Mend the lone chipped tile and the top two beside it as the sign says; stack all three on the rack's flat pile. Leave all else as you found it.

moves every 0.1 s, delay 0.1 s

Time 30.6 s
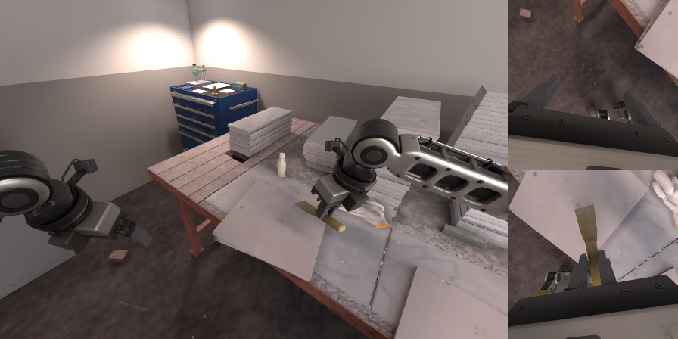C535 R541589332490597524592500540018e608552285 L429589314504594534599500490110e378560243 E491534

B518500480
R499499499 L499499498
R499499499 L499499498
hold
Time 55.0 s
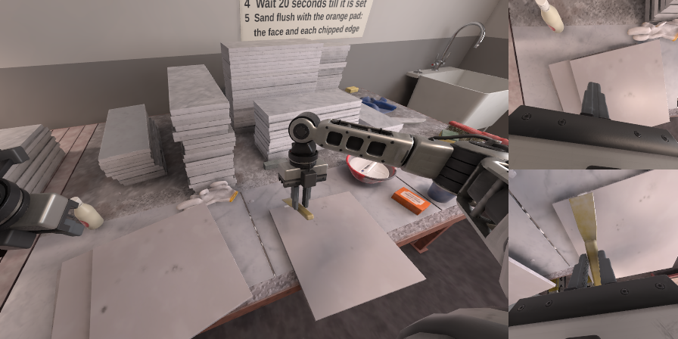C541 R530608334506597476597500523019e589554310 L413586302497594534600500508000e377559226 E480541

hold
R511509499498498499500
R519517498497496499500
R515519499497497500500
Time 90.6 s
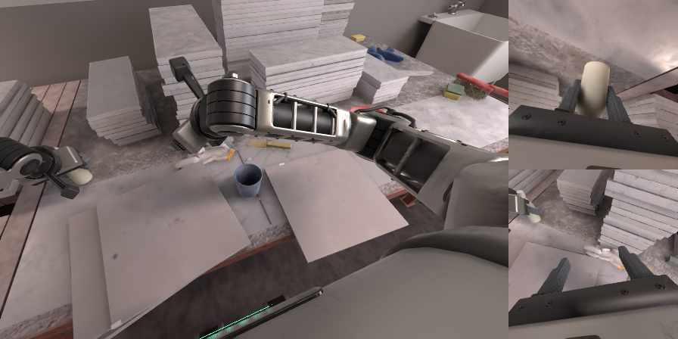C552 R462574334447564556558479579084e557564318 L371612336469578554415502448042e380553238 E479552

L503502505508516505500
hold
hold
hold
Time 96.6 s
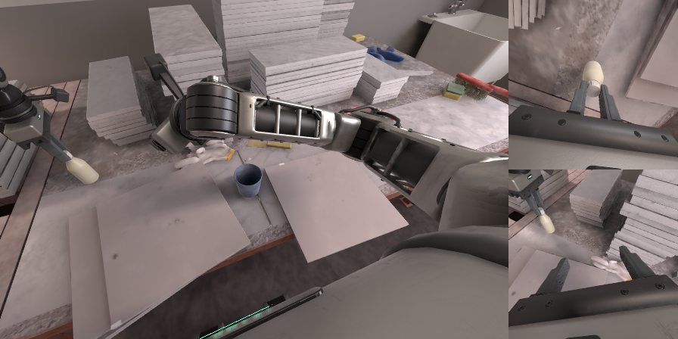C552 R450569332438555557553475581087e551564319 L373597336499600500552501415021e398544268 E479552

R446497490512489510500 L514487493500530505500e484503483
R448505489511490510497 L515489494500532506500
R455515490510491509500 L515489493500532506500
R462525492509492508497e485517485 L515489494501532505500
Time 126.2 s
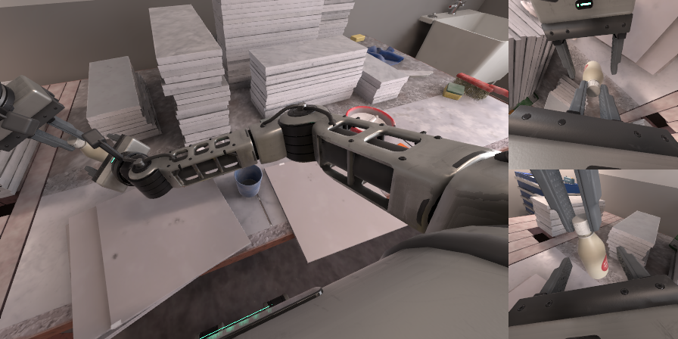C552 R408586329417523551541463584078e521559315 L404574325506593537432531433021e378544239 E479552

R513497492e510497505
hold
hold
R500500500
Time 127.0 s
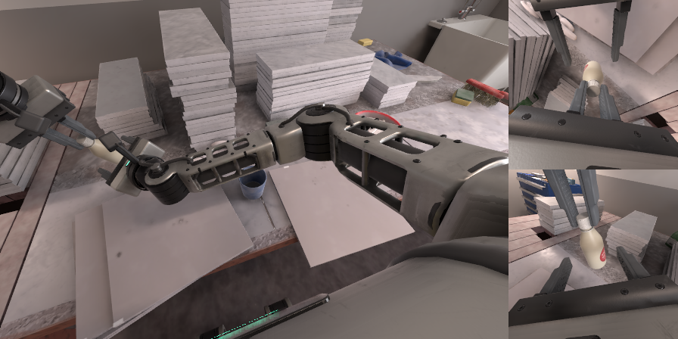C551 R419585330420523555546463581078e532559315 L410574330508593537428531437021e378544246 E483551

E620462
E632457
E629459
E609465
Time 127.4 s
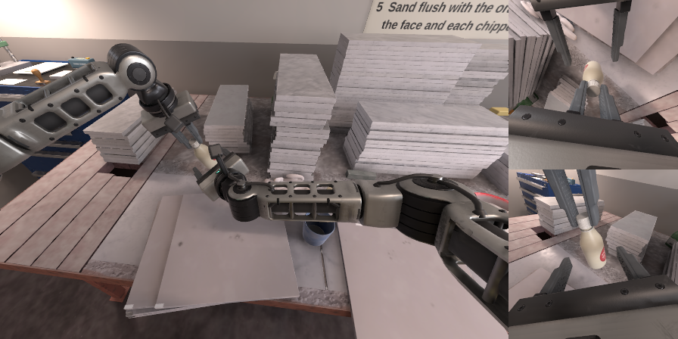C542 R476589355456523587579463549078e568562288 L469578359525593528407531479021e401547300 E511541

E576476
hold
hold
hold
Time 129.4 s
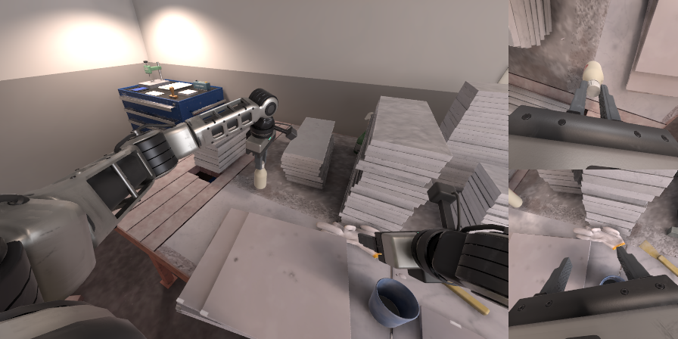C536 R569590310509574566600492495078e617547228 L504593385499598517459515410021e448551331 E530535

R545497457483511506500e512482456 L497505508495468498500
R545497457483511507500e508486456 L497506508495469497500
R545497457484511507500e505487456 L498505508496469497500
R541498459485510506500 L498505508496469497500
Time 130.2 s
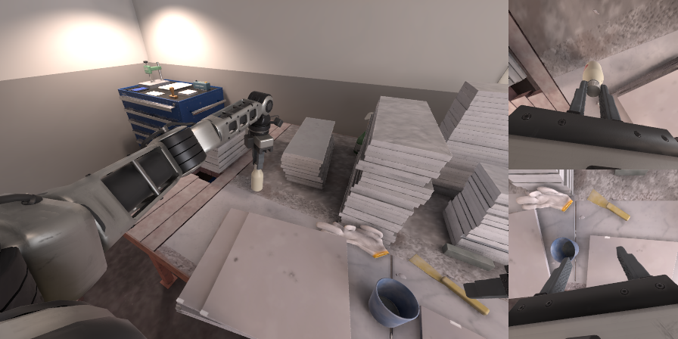C536 R597588282509594533596500473078e623537199 L502600391498600501547502412021e462549331 E530535

L499525502499493499500
L500521501
L500512500
L500503500500500500534
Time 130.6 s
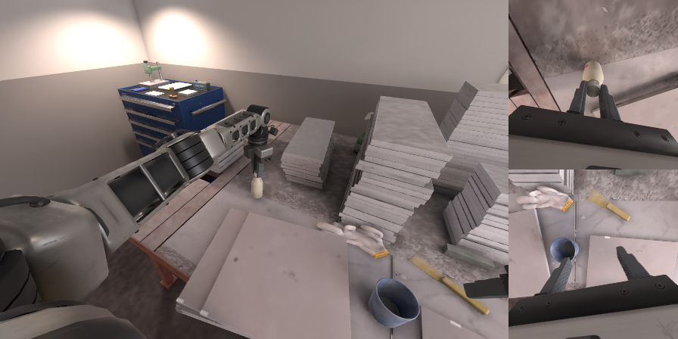C536 R597588282509594533596500473078e623537199 L502609392500600500554500416021e466552329 E530535

hold
hold
hold
hold
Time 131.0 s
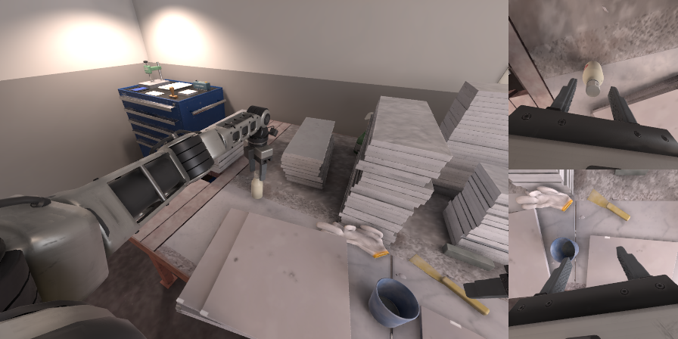C536 R597588282509594533596500473078e623537199 L502610392500600500555500416055e466552329 E530535

hold
E493501
E471504
E439508
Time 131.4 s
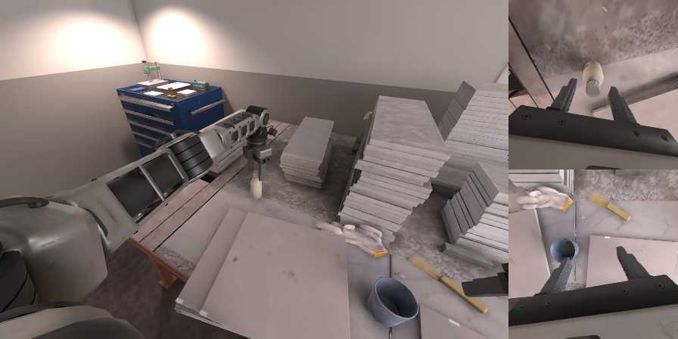C536 R596588284509594533597500474078e623537201 L499609392500600500556500417055e465552329 E530536

E405513
E379516
E364519
E362519
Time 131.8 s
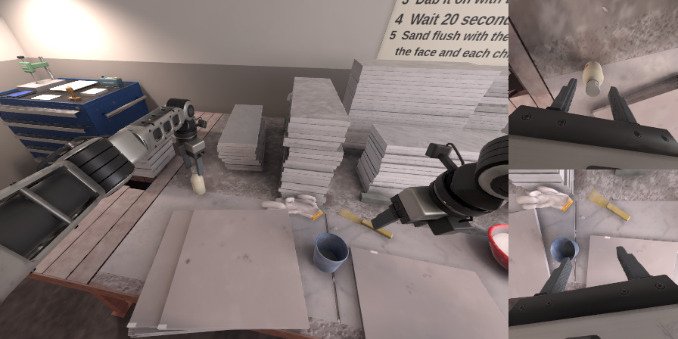C539 R566587318495594534599500514078e624536252 L435608380500600500584500445055e428551308 E507539

E375517
E401513
E437508
hold
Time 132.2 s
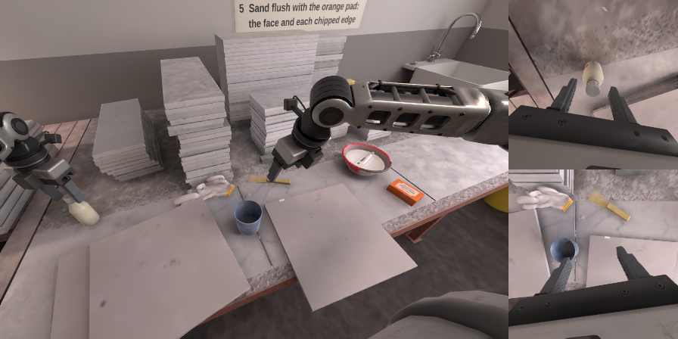C543 R513585340479594527579500561078e596534311 L369607329500600500600500494055e398549263 E477543

hold
hold
hold
hold
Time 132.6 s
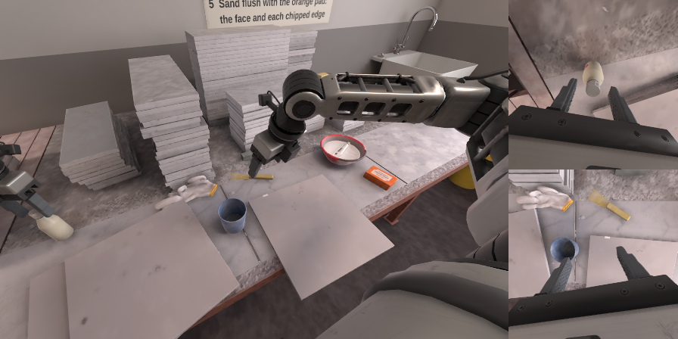C544 R505585341477594525575500567078e590534317 L362607320500600500600500501055e396549256 E473543

hold
R498515518501490502493 L503484498
R496529535502480504500 L507469496501500500500
R498531535502480504493 L513473491503498501500e478504471
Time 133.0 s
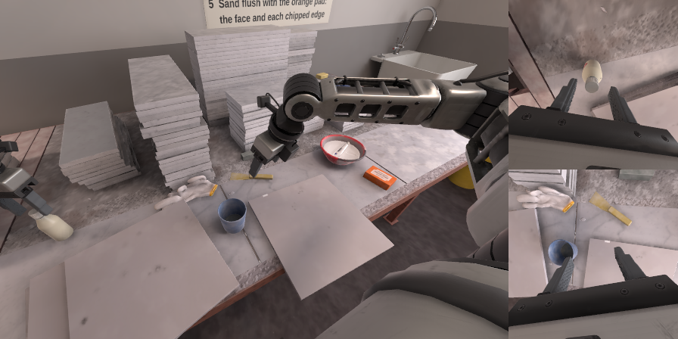C544 R505589346473593524568501574071e590535317 L363602319500600500600500501055e395549255 E473543

R498524527502483504500 L520485486505497501500
R497520523502485503500 L523491482505497500500
R497521524502485503493 L527491481506496500500
R497525529502483504500 L534490477508495500500
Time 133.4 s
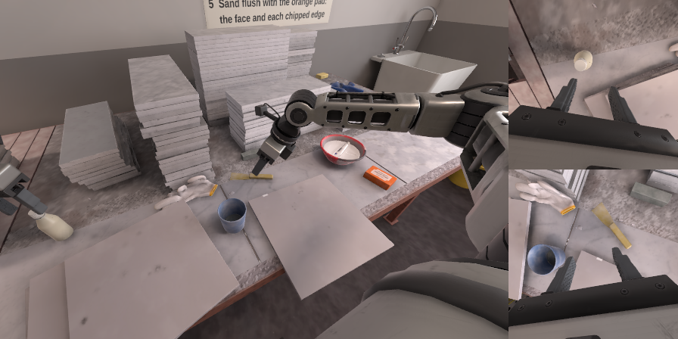C544 R504599358463591518547502588057e589539318 L371595313498600507600502505055e386552241 E473543

R497529533503480505493 L539489472509495500500
R497531535503478505500 L542488470510494500500
R497532537503477504500 L544488469510494500500
R498522527503483503500 L546487468510494500500
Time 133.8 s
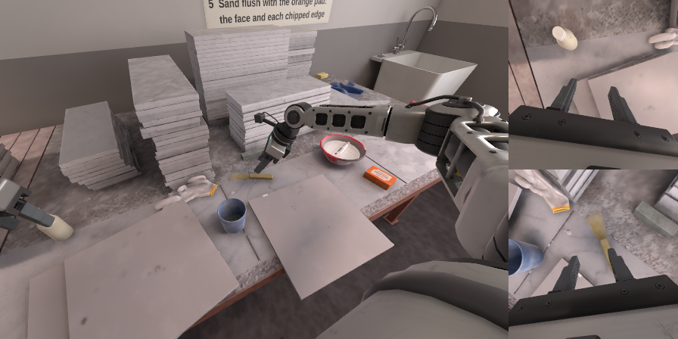C544 R502612372453588508519502598050e583546321 L388590301495598521599502513055e380558224 E473543

R499509511 L547487467511493500500
R500501501 L535490475508495500500e497497479
L516496489
R500501500500500500500
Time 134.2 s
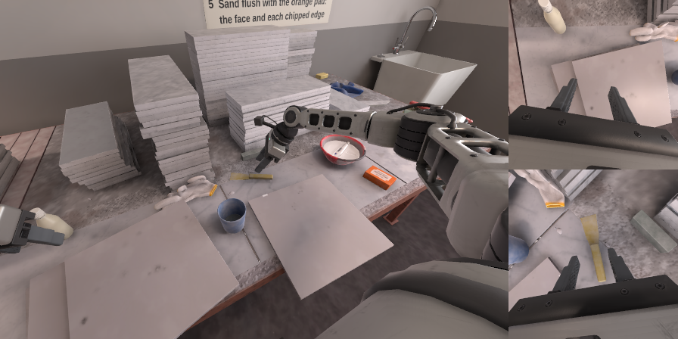C544 R502616377450587504508500600050e576550323 L404585290492594533598501521055e378558211 E473543

L500501501500500499500
hold
hold
hold
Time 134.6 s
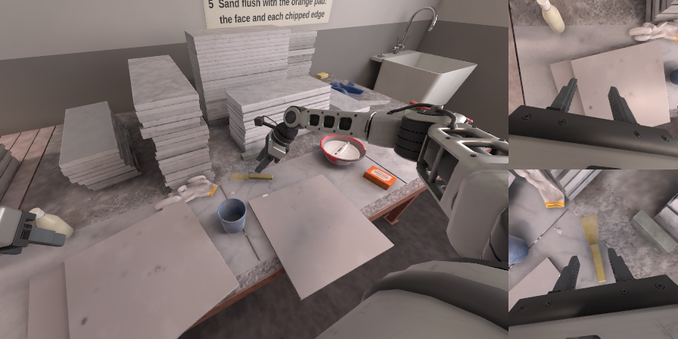C544 R502616377450587504508500600050e576550323 L404585290493594533598500521055e378558210 E473543

R500516500
R500531500
R500534500e490513500
R500526500e492509500
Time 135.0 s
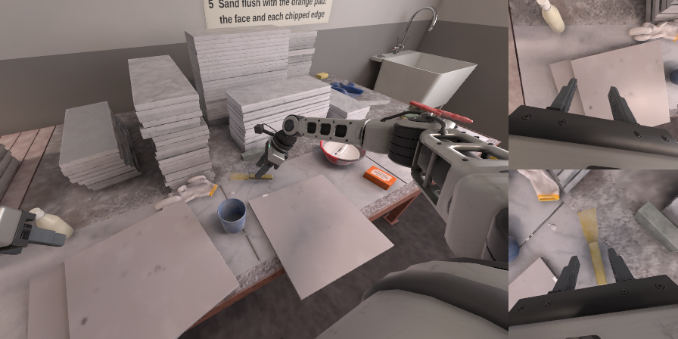C544 R502625377450587504508500600050e574553323 L404585290493594533598500521055e378558210 E473543

R500515500
hold
hold
R500499500500500500460
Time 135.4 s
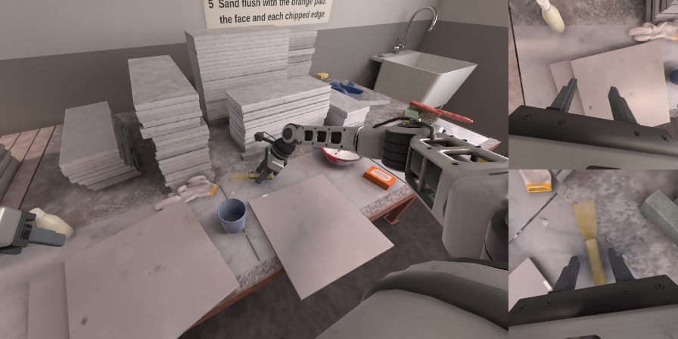C544 R502630377450587504508500600050e572556323 L404585290493594533598500521055e378558210 E473543

R500500500500500500460
R500500500500500500462
hold
hold
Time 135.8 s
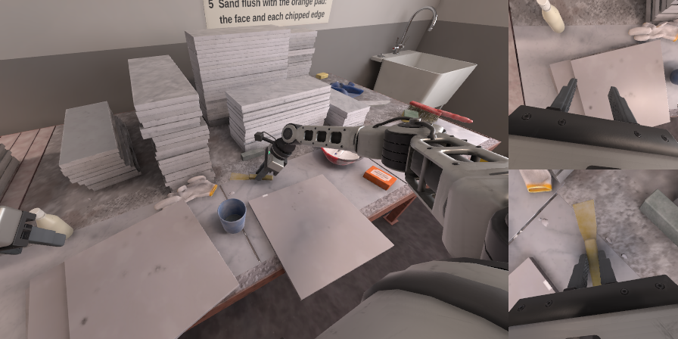C544 R502630377450587504508500600019e572556323 L404585290493594533598500521055e378558210 E473543

hold
hold
hold
R499484499499502499500
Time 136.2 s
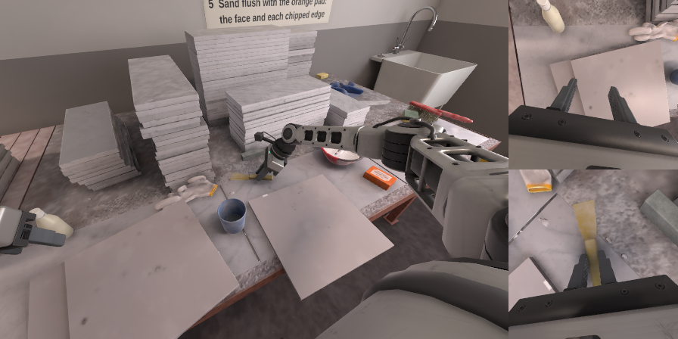C544 R502630377450587504508500600019e572556323 L404585290493594533598500521055e378558210 E473543

R498469496498504498500
R495460488496512494500
R493459479493520490500
R491457474491526488500
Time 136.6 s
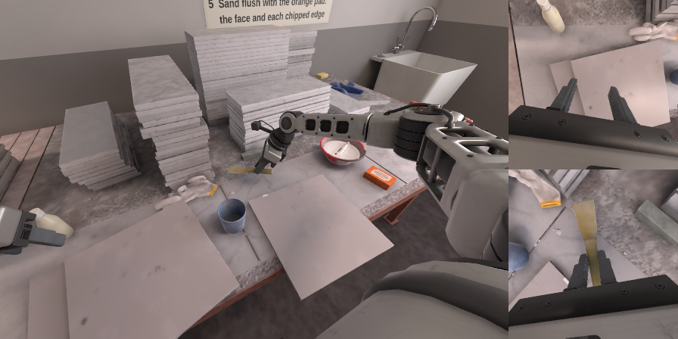C544 R500617373456590506521503598019e575550323 L404585290493594533598500521055e378558210 E473543

R490457472490528487500e494470507
R490456471490529486500
R490455471490529486500
R489458470489529487500
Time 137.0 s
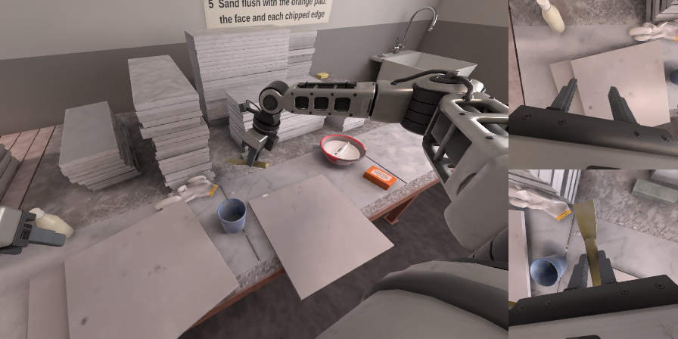C544 R496598361478597508559507580019e574537326 L404585290493594533598500521055e378558210 E473543

R489461469488528488500
R488469468487528489500
R487477468486528492500
R486486467485528494500e483494503
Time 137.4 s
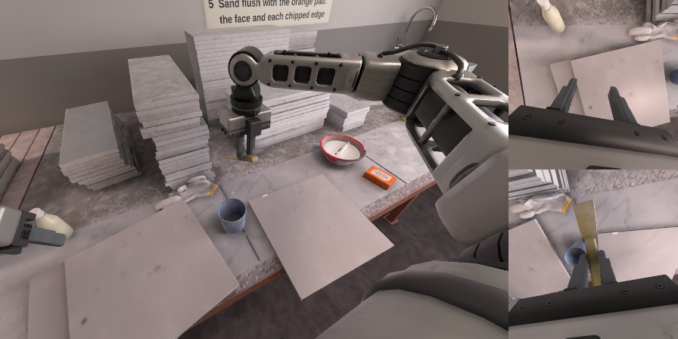C544 R492583348496600496588506548019e564529329 L404585290493594533598500521055e378558210 E473543

R486492467484528496500e487496502
R485497468484528498500
R484501468484528500500
R483505467483528501500
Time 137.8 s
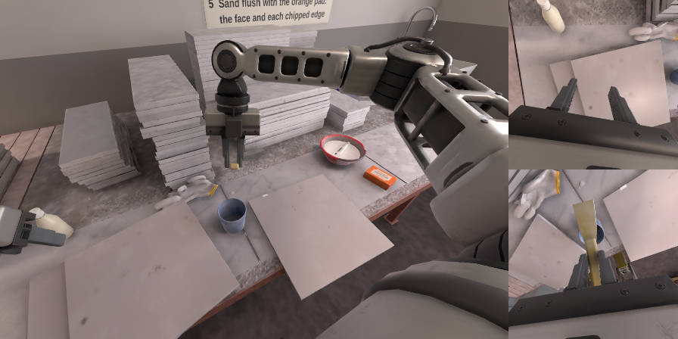C544 R486580334495597475599507507019e559528330 L404585290493594533598500521055e378558210 E473543

R483506468483529501500
R483507469483529501500
R484508470483528501500
R488513478486523501500e509512498
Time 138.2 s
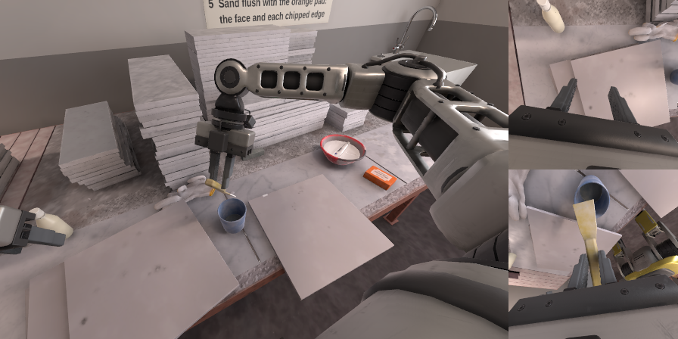C544 R478583320479588457593505464019e560533330 L404585290493594533598500521055e378558210 E473543

R492520487490516501500e508510498
R500528499495509501500
R506533508
R509535514
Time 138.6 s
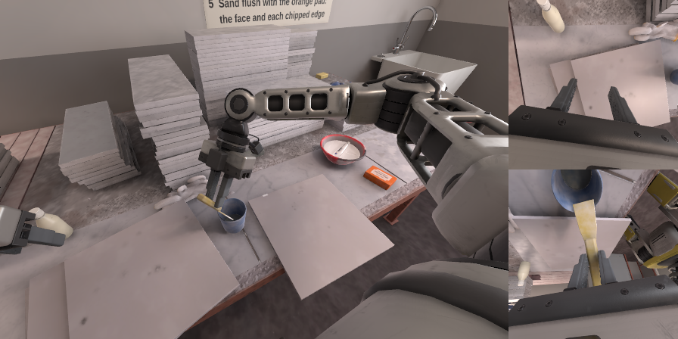C544 R476592316468582452583500445019e564538329 L404585290493594533598500521055e378558210 E473543

R509534514
R507527511
R505518508
R502509504
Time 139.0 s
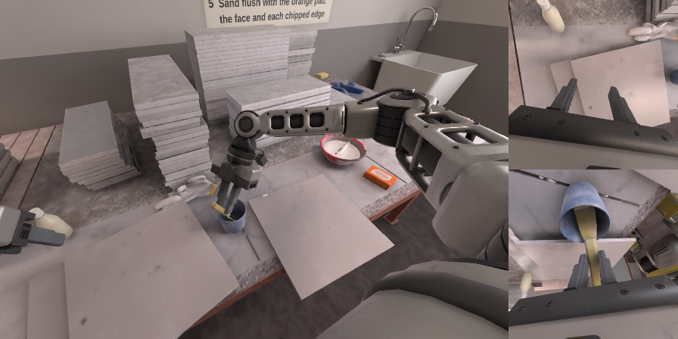C544 R479605321468582452583500445019e565545328 L404585290493594533598500521055e378558210 E473543

R501503501
hold
hold
R500500500
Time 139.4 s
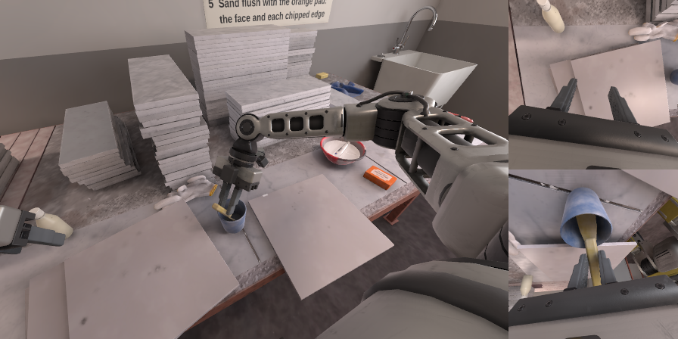C544 R480607322468582452583500445019e565546328 L404585290493594533598500521055e378558210 E473543

R499498499
R496486495
R493471489
R491464486
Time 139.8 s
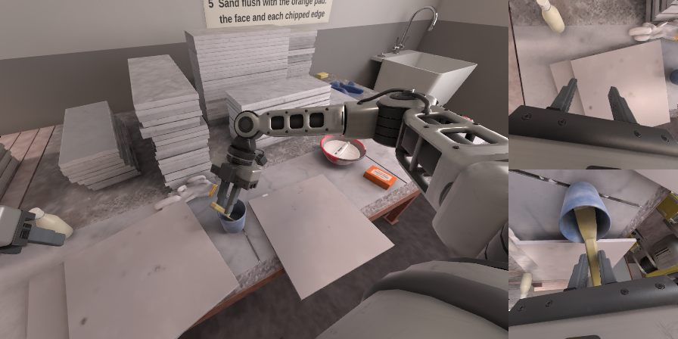C544 R479603320468582452583500445019e564545328 L404585290493594533598500521055e378558210 E473543

R491462486e496481503
R493462488500499500500
R498462492501497499500
R516470502506489498500
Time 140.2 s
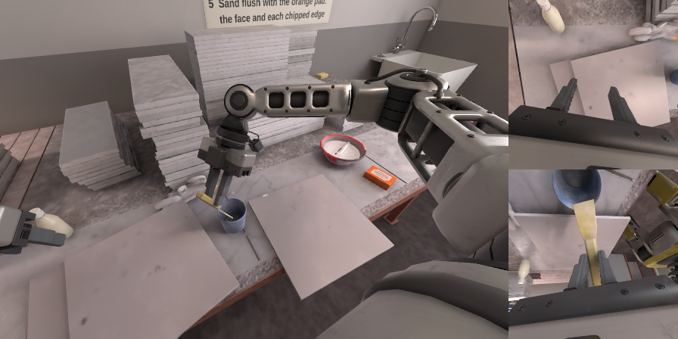C544 R476587315469582453584500446019e564538329 L404585290493594533598500521055e378558210 E473543

R533479512511479496500
R543488517513474496500
R544494518514474496500
R543505519514474496500e519491494
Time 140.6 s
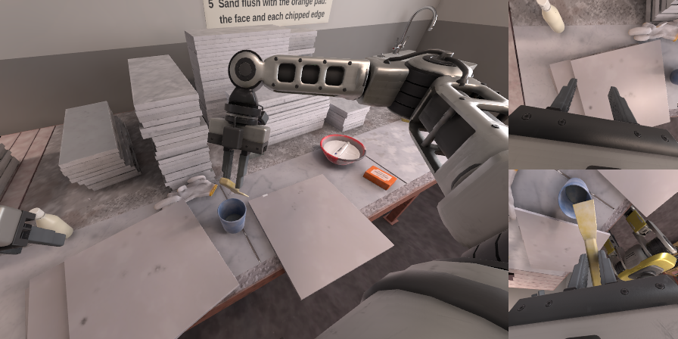C544 R490578320486591460596503473019e567531328 L404585290493594533598500521055e378558210 E473543

R542516519514475497500
R539529518513476499500
R537540517513477501500
R535547517513478501500
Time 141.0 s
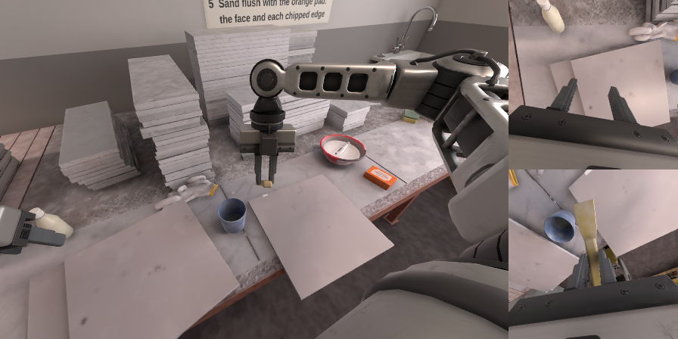C544 R507587328500597477599502510019e576530325 L404585290493594533598500521055e378558210 E473543

R534549517512478502500
R526546513510482502500
R518541508507488501500
R509531504
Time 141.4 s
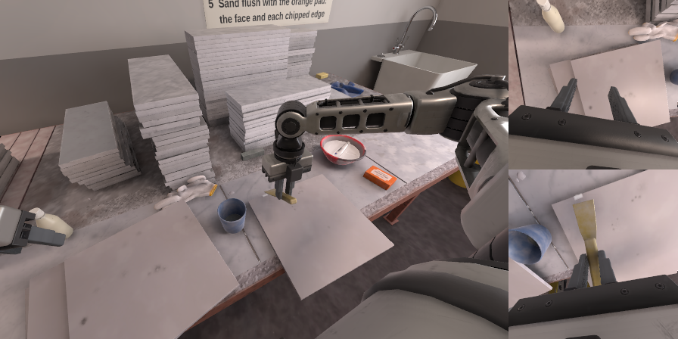C544 R520607334502600493592501538019e586537320 L404585290493594533598500521055e378558210 E473543

R502520502501499500500
R494510498e493502504
R487504495500500500500e489498507
R483503493e484501509
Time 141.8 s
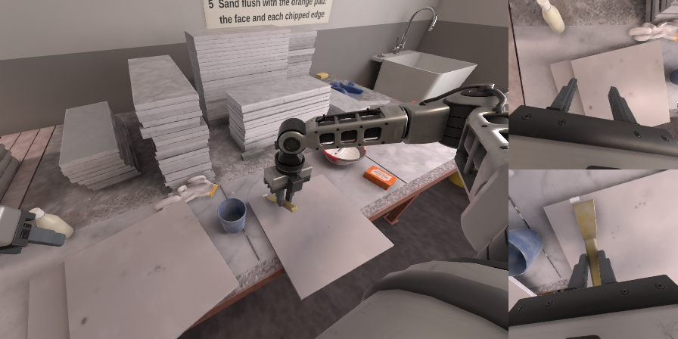C544 R519614335502600497591500540019e586540319 L404585290493594534598500521055e378558211 E473543

R484502493
R495502497
R507502503
R510502504
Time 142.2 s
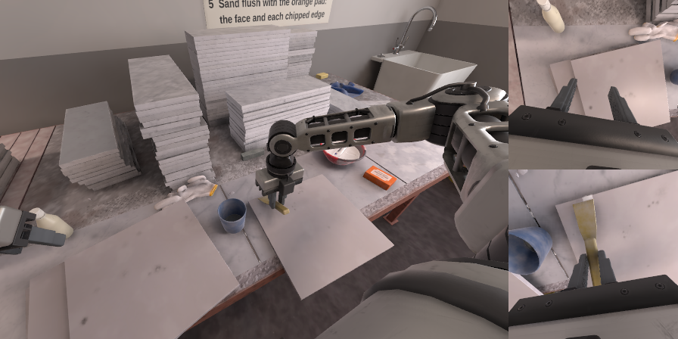C544 R515614333501600497591500541019e582540322 L404585290493594533598500521055e378558210 E473543

hold
hold
hold
R508502503
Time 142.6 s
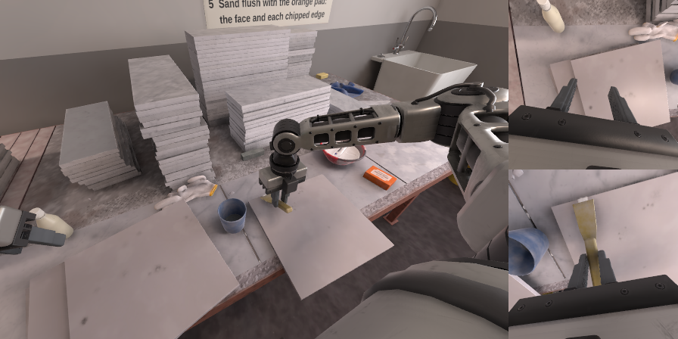C544 R517614334501600497591500541019e584540321 L404585290493594533598500521055e378558210 E473543

R513502505
R504502501
R492502496
R484502493
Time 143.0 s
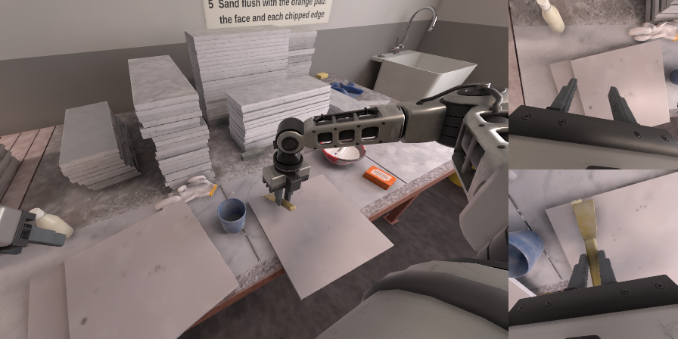C544 R519614336502600497591500541019e585540320 L404585290493594534598500521055e378558210 E473543

R484501493
R490494494
R496487497
R499481500
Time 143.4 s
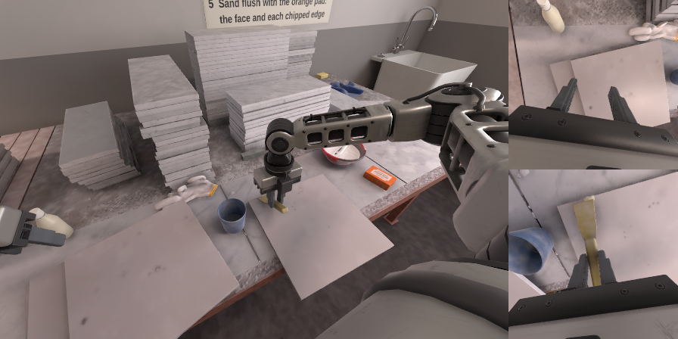C544 R514613333502600495591500541019e581540322 L404585290493594533598500521055e378558210 E473543

R500481500
R500488500
R500496500
hold
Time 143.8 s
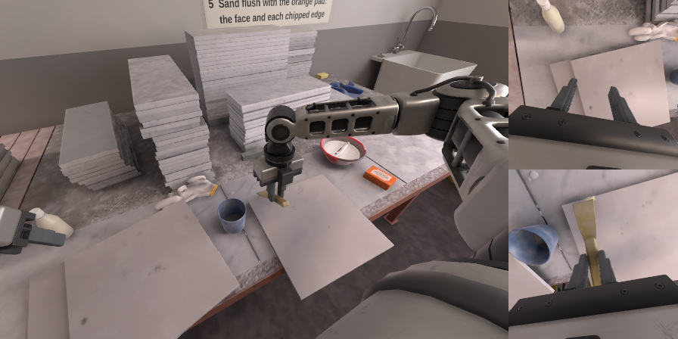C544 R514607333502600495591500541019e582538322 L404585290493594533598500521055e378558210 E473543

hold
R487479493495510499500e489492506
R474457485489520498500e479485511
R467449482486524498500e475484512
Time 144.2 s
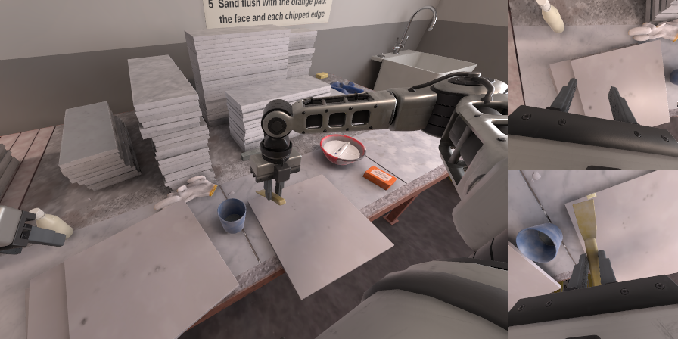C544 R510601331502599490595501531019e580537323 L404585290493594533598500521055e378558210 E473543

R467453482486525498500e475486510 Le500499501
R467461483485525499500e477491508
R466472483485525501500e480496506
R465486482485525502500e486500504
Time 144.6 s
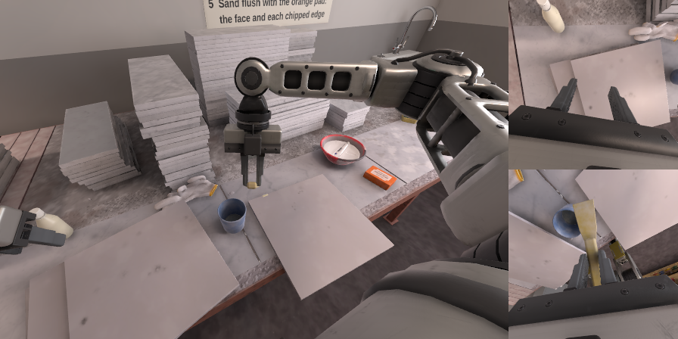C544 R496582324497595469600502495019e570531327 L404585290493594533598500521055e378558210 E473543

R464497483486526503500
R463507484486526504500
R464514485487525505500
R476522492490519504500
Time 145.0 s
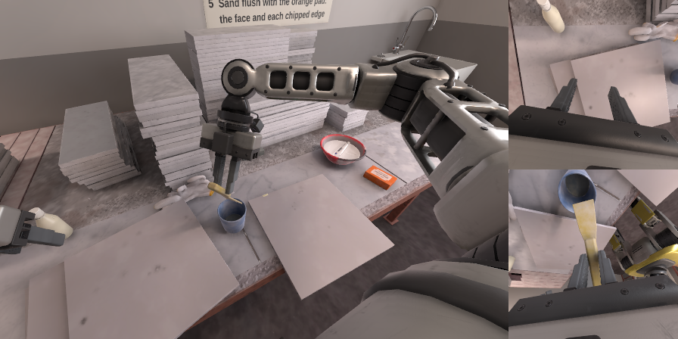C544 R480582316478586454591501457019e564533329 L404585290493594533598500521055e378558210 E473543

R490528500494511503500
R501532507
R507533511
R509532513
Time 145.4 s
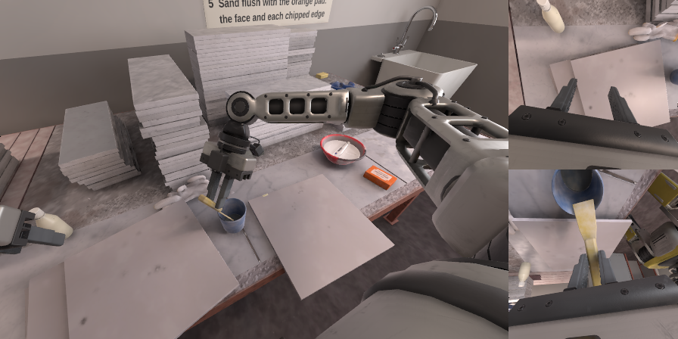C544 R476594317468581451583500445019e564541329 L404585290493594533598500521055e378558210 E473543

R508530512
R506524510
R504517507e500504499
R503508503e500499500
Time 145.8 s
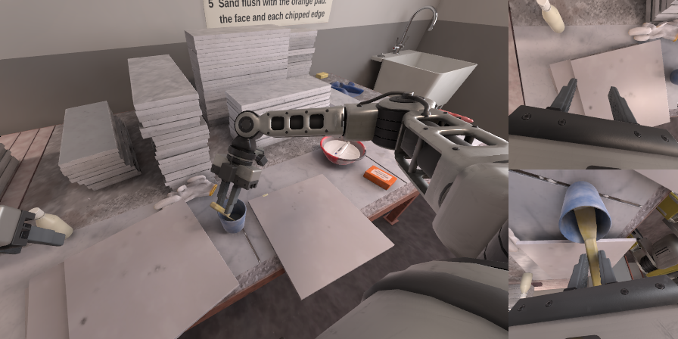C544 R479605322468581452584500445019e565546327 L404585290493594533598500521055e378558210 E473543

hold
hold
hold
hold
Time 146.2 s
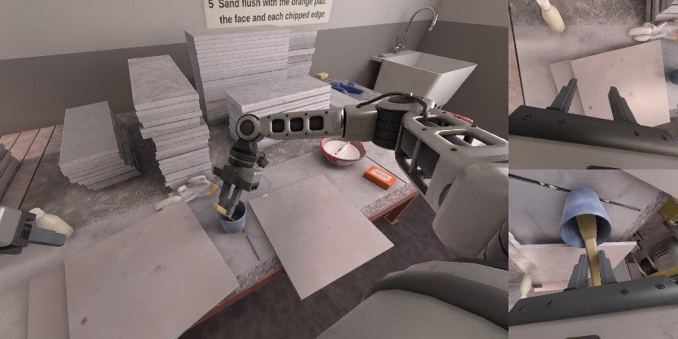C544 R480607322468582452584500445019e565546328 L404585290493594533598500521055e378558210 E473543

R499497499
R495483494
R491468488
R490461485
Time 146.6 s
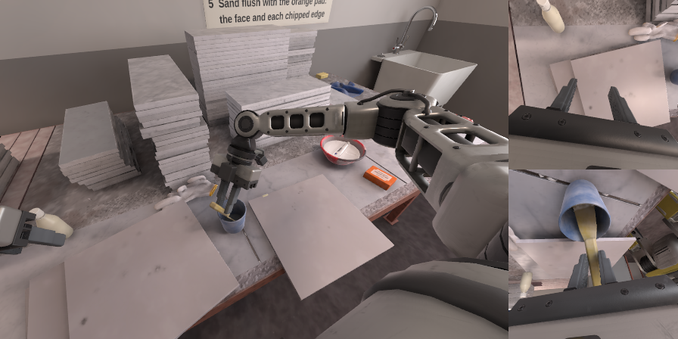C544 R478602320468582452583500445019e565545328 L404585290493594533598500521055e378558210 E473543

R491461485
R495463490502497499500
R502469496505492498500
R512482506510484497500
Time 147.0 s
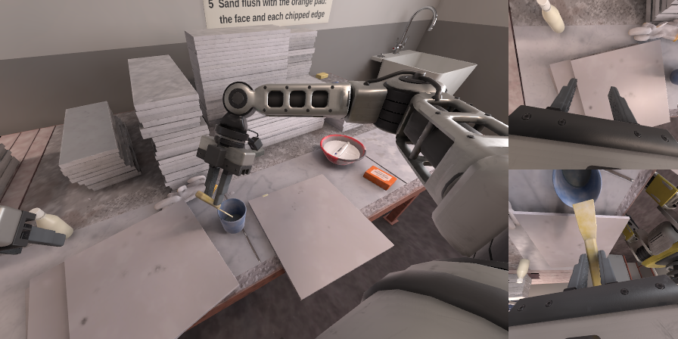C544 R476586315470583453585501448019e563539329 L404585290493594533598500521055e378558210 E473543

R522496514515477496500e497485502
R526503518517474496500e500485500
R526503519518473496500
R525503520519473497500
